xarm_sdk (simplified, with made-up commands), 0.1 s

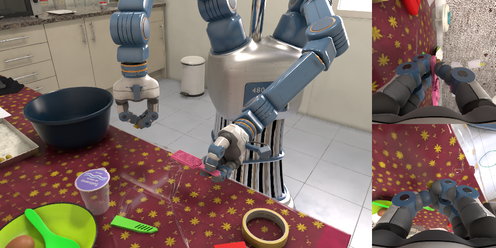R 481 -464 138, 8 0 -100, -7 100 -1, 0, tips 0 -6 109, 16 7 111, -16 6 111. L 628 -305 88, 68 -70 -23, 15 -17 97, 0, tips 0 11 116, 15 -10 120, -15 -10 120. Camera 1105 -419 466, -87 10 -48, 12 99 -1
right.set_servo_cartesian([480.8, -464.5, 138.0, -179.5, 4.4, -175.7])
right.set_gripper_position(0)
right.move_thumb(0.0, -5.7, 108.6)
right.move_index(15.8, 6.6, 111.3)
right.move_middle(-16.1, 6.5, 111.0)
left.set_servo_cartesian([628.2, -305.4, 87.6, 103.5, -0.6, 44.0])
left.set_gripper_position(0)
left.move_thumb(0.0, 11.0, 115.6)
left.move_index(15.2, -10.3, 120.1)
left.move_middle(-15.2, -10.1, 120.1)

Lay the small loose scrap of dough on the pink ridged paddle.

right.set_servo_cartesian([498.5, -446.5, 140.5, -179.5, 4.4, -166.2])
right.set_gripper_position(4)
right.move_thumb(0.0, -2.6, 106.2)
right.move_index(15.4, 5.1, 110.4)
right.move_middle(-15.1, 4.3, 109.4)
left.set_servo_cartesian([629.5, -303.6, 88.1, 103.0, -0.8, 44.0])
left.set_gripper_position(2)
left.move_thumb(0.0, -3.3, 105.3)
left.move_index(15.2, 3.7, 112.1)
left.move_middle(-15.1, 4.5, 111.3)
